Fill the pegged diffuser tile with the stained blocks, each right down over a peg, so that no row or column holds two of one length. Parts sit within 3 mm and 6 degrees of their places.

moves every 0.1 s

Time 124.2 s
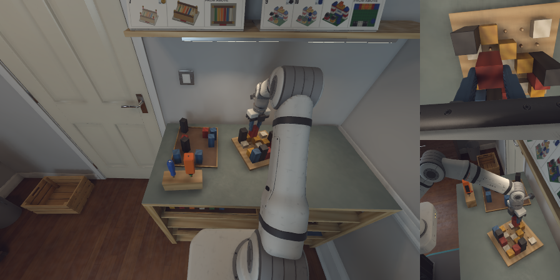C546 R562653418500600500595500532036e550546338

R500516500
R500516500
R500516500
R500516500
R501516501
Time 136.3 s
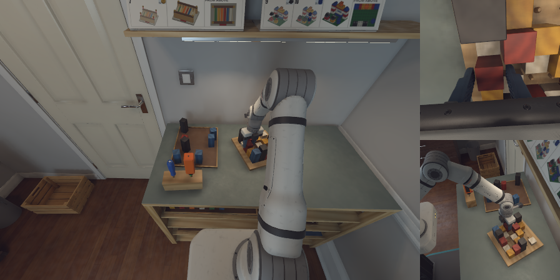C546 R556673406500600500595500532047e548548340

hold
R500496500
R500487500
R498477500
R492469500
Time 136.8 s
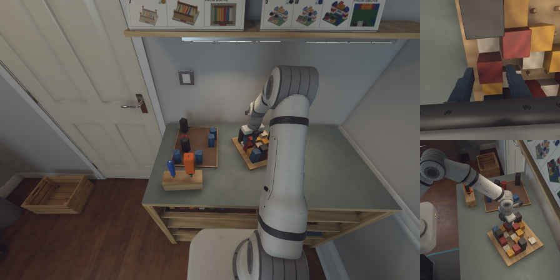C546 R556667406500600500595500532047e548545338

R481468502500502500500
R465472506500504500500
R451479509500507500500
R444487510500509500500
R442492510499511500500
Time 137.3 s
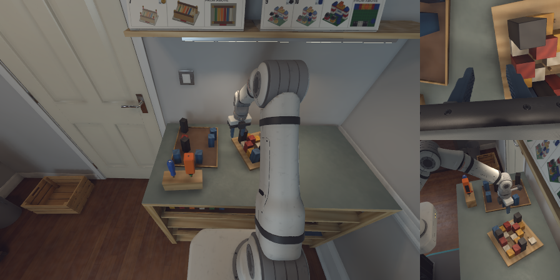C546 R535656410501600500598499521047e538541334

R442494510500512501500
R441495511500512501500
R441496510500511500500
R441496510500511500500
R442495510500512501500
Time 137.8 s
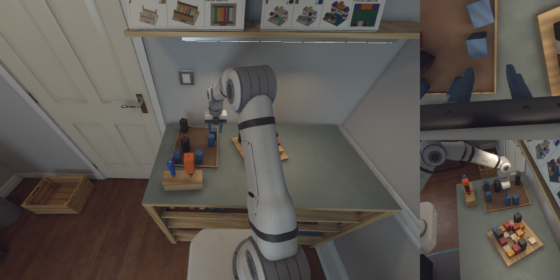C546 R505653415501600500600499501047e524545337

R442495510500512501500
R442495510500511501500
R441496510500511500500
R442497510501511500500
R444501510501509500500
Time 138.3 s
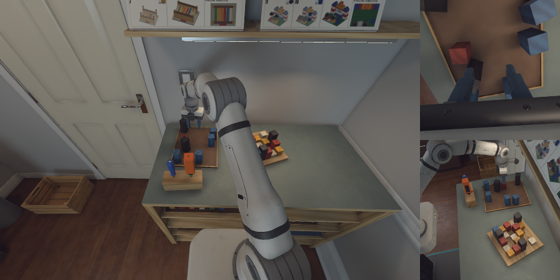C546 R475651420501600500598499481047e509554341

R449509509500506501500
R459517508500503501500
R476520505
R491517502
R499509500
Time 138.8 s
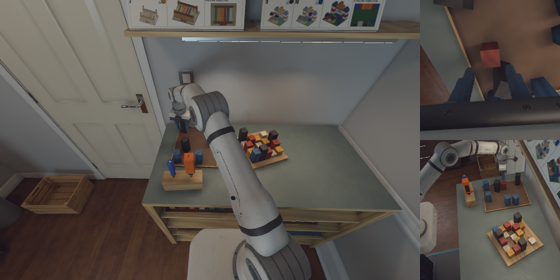C546 R461659423501600500597499477047e500566345

hold
hold
hold
hold
R500507500
R500515500500499499500
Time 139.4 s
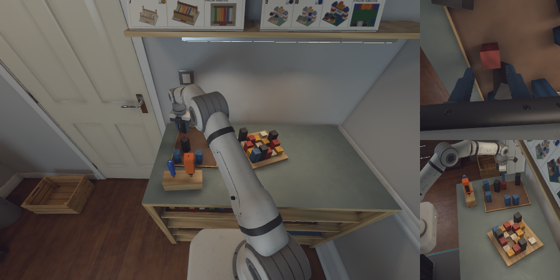C546 R461661423500600500597500477047e500566345

R500525500
R500530501500499500500
R500529501
R501525500
R500517500
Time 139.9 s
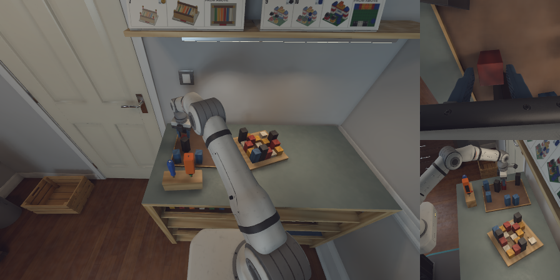C546 R462675423501600500598499478047e498573348

R500512499
R500506500
hold
hold
R500499500500500500481
hold
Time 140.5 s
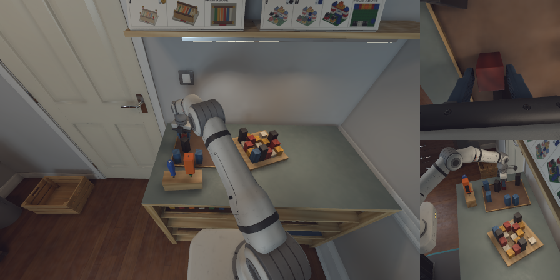C546 R462677423501600500598499478047e498575349

hold
hold
hold
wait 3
R500491499
R500480499
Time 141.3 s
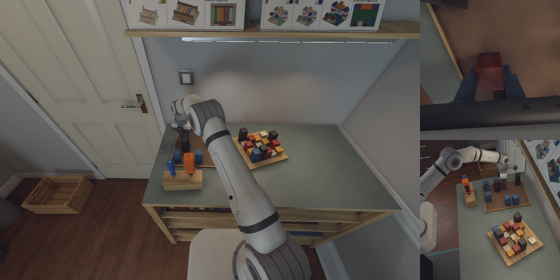C546 R462676423501600500598499478036e498574348

R500469500
R500465499
R500463500
R500463499
R500462499
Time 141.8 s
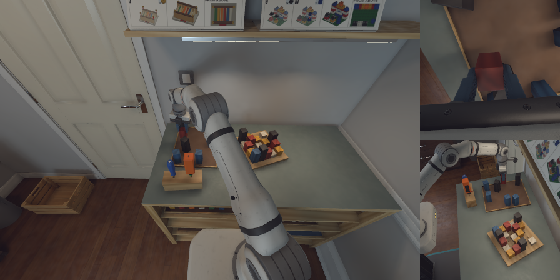C546 R461659423501600500598499478036e500566345

R502463499
R510464500
R520468501499502500500
R535474503500505500500
R548481504500509500500
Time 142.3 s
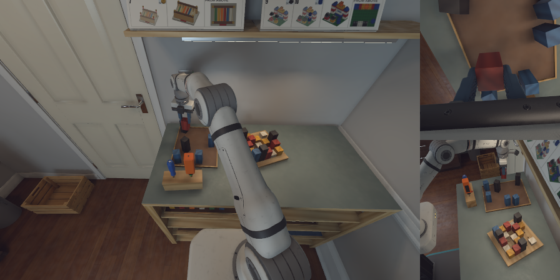C546 R469642424501600500597499475036e505557342

R555488505500512500500
R556493505499515500500
R556496505500517499500
R556496505500517499500
R557495504500517500500
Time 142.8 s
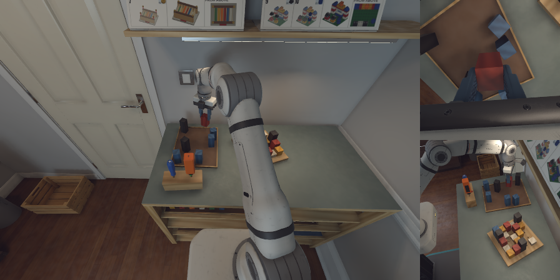C546 R497638426501600500587499451036e519550340

R556495505500517500500
R556496505500517500500
R556496504500517500500
R557496504500517500500
R557496505500517499500
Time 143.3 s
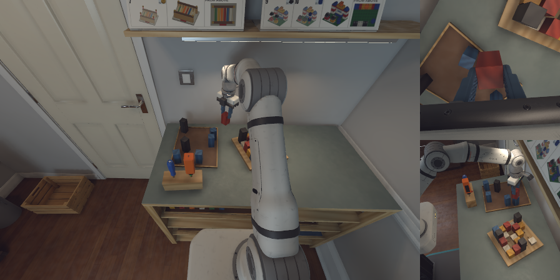C546 R526636429500600500569500427036e533547340

R556496505500517499500
R556496505500517500500
R556495505500517500500
R556496505500517500500
R556499505500515499500
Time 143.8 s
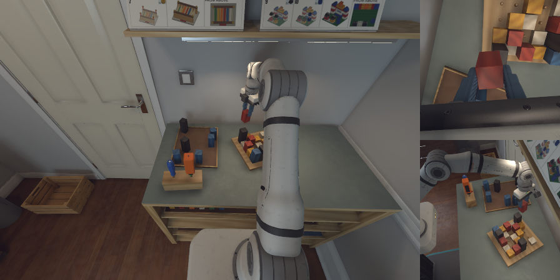C546 R554634431500600499544500410036e546550342

R555502504500513499500
R550508504500508500500
R542515504500504500500
R526519503
R511518501
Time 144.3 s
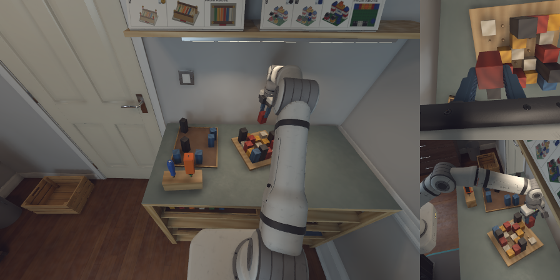C546 R577640433500600499532499405036e557556346

R502511500
hold
hold
hold
hold
hold
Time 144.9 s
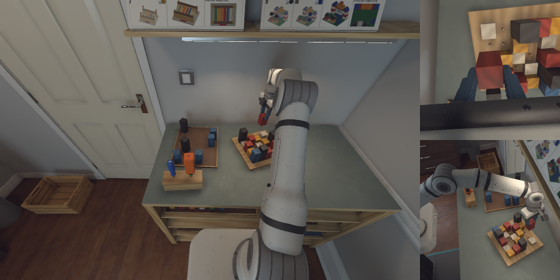C546 R578643434500600499532499405036e557557346

R501508500500500501500
R501517500500500502500
R501528500
R501533500
R500533499
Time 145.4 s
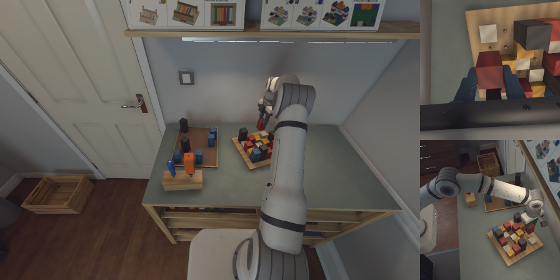C546 R578654433498600499532500405036e559561349

R500528500
R499523499
R499519499
R499517499
R500516500
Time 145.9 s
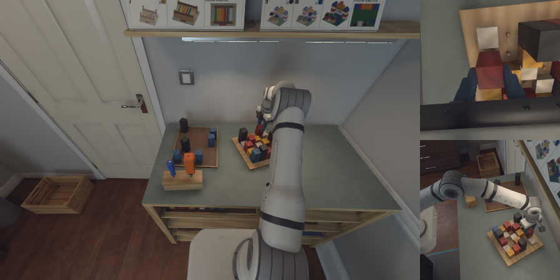C546 R578665433499600499532500405036e559566351

R500515500
R501515500
R501514500
R500511500
R500506500
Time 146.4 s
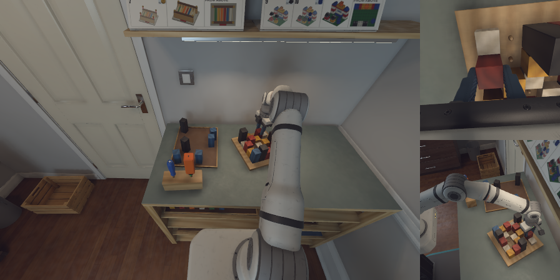C546 R578672433499600499532500405036e559569353

hold
hold
R500501500500500500511
hold
hold
hold
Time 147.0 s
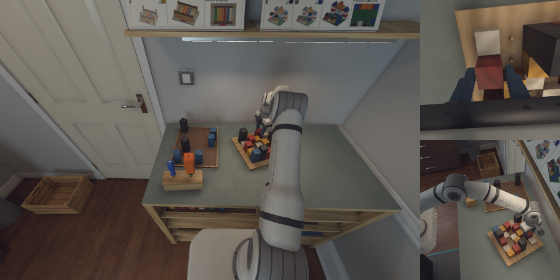C546 R578672433498600499532500405047e560570353

hold
hold
R500495500
R500486499
R497477499
R491470498500499500500
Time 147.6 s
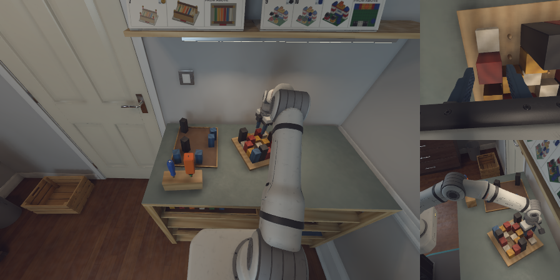C546 R578668433499600500532500405047e559567352

R479470496500493500500
R464474493500485500500
R453481491500478499500
R448487490500473499500
R447491490500470500500
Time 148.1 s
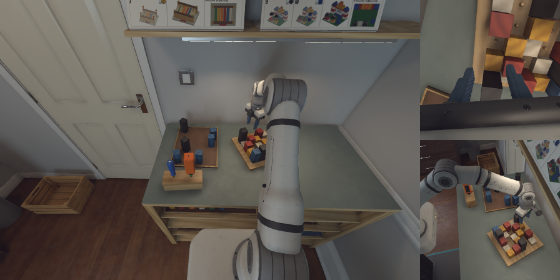C546 R560656430500600500557500418047e549556347

R447493490499469500500
R447494491500469500500
R446495491500470500500
R446494490500470500500
R447494490500469500500
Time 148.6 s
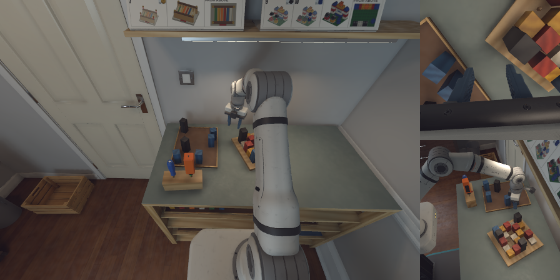C546 R532653425500600499591499459047e535550343

R447495490500470500500
R447498491500471500500
R450504491500477500500
R456512492500485500500
R469517494500493501500
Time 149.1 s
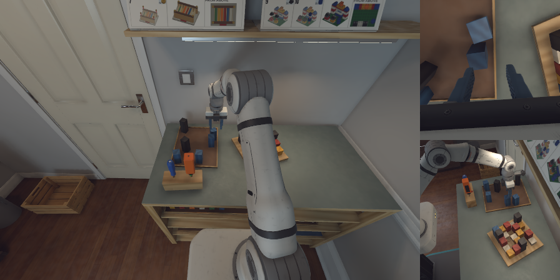C546 R507654421501600500600499502047e523549341

R484518497
R495513500
R499507500
hold
hold
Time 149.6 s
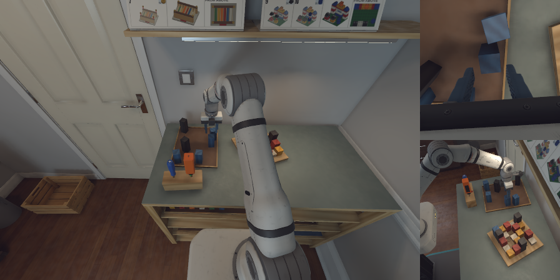C546 R503660420500600500600500504047e521552342

hold
R500507500500499500500
R500516500500498500500
R500523500
R500523500
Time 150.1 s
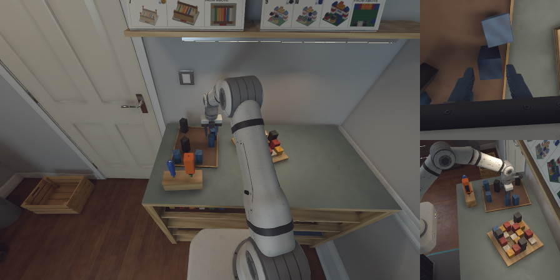C546 R503666420500600500600500506047e520554344

R500520499
R500514500
R500507500
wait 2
R500499500500500500481
hold
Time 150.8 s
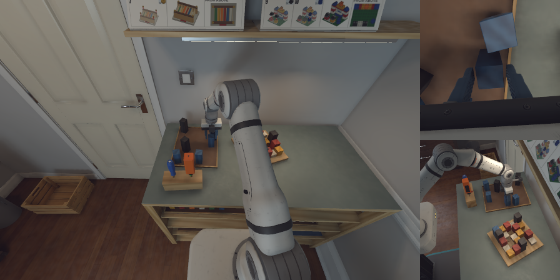C546 R503671420500600500600500506047e520557346

R500500500
hold
hold
hold
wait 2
R500490499
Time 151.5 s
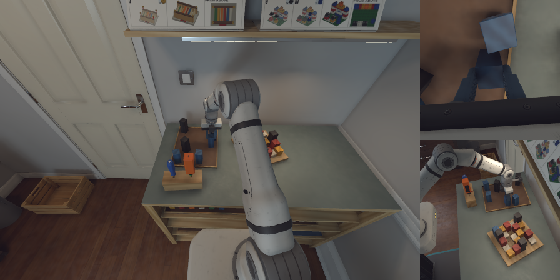C546 R503671420500600500600500506036e520557346

R500480499
R500469500
R500465499
R500462500
R501462500
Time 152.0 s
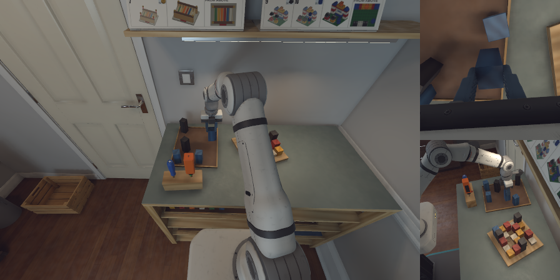C546 R502655420500600500600500506036e521550341

R504462500
R511463501500499500500
R526467503500497500500
R540472506500495500500
R550479508500494500500
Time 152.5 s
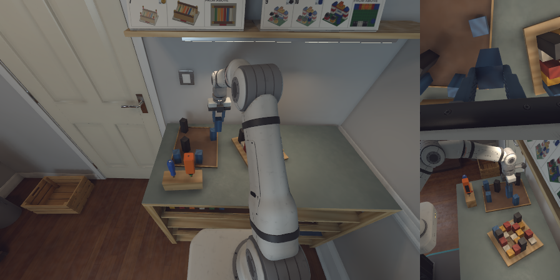C546 R514638422500600500599500511036e526544336

R554484508500493500500
R555488508500493499500
R556489509500493499500
R556490509500493500500
R556490509500493500500
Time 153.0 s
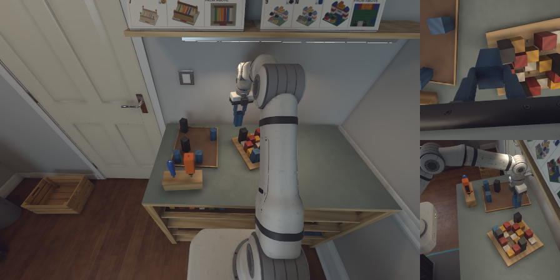C546 R543633426500600500597500523036e539544337

R556492508500493500500
R555496508500493499500
R550503508500495499500
R542510507500497500500
R526516504
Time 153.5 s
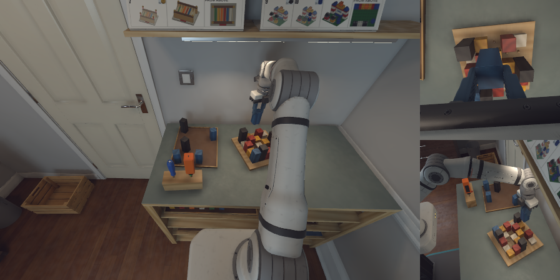C546 R567634430500600499595501531036e551549341

R512517502
R502511500
hold
hold
hold
hold
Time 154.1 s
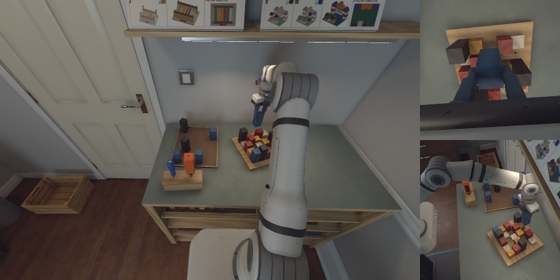C546 R569638430500600500595500531036e553551342

R499508500
R498518500501500499500
R498527500
R499529500
R500525500
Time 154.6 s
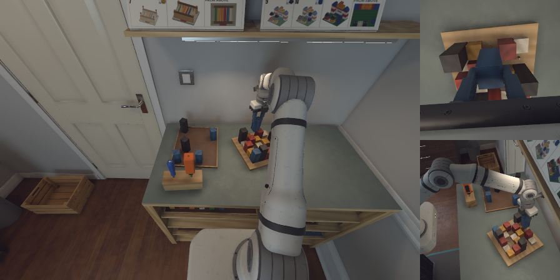C546 R568648430501600500595499531036e553553344

R500520500
R500516500
R501516500
R502516500
R501517500
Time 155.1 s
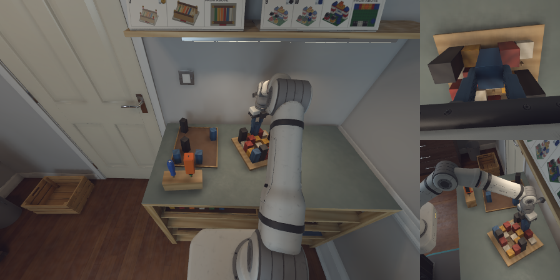C546 R569657430501600500595499531036e553557347

R500516500
R499516499
R500515499
R500515499
R500513500
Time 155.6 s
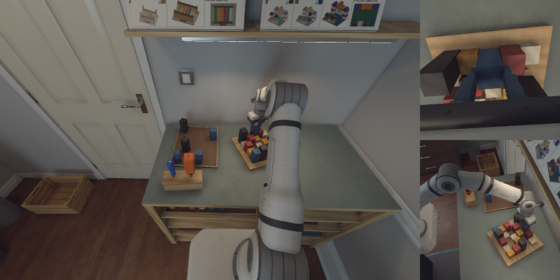C546 R568666430501600500595499531036e554561349

R500510500
R500506500
hold
hold
R500501500500500500511
hold
